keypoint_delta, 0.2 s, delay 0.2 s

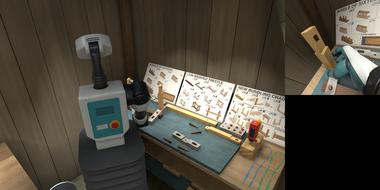R -155 827 1601, -69 58 44, 53 -1 85, 44, tips 15 17 124, 24 76 126, 6 76 125, -10 40 66, -21 39 59. Base. Camera 960, -3 47 88, 100 7 0

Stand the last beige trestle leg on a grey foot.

R519483487503500504498500496t500499500i500500500m500500500r500500500l501500499 B500500500
